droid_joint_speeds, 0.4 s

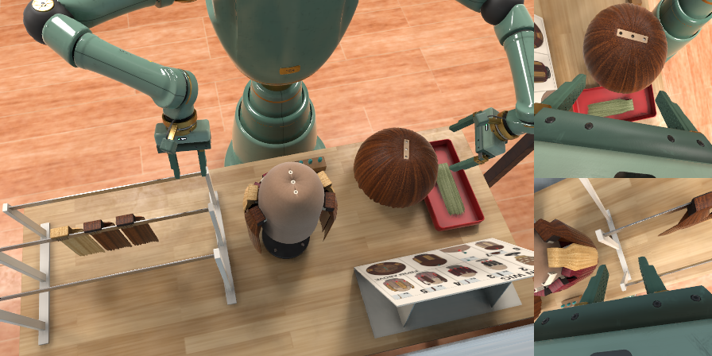R joints 119 67 -115 125 -132 86 42, 463 -308 338, 40 -5 -92, -10 -99 1, 48. L joints 73 58 -73 72 144 -108 -67, 479 364 236, -18 -46 -87, -93 38 -1, 110. Torso joints 360. Base. Camera 920 -231 1205, -42 9 -90, 20 98 0

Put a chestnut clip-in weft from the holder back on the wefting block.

[-0.03, 0.38, 0.04, -0.60, 0.37, -0.22, -1.07, 0.56, 0.00, 0.00, 0.00, 0.00, 0.00, 0.00, 0.00, 0.00, 0.000, 0.000, 0.000, 0.000]
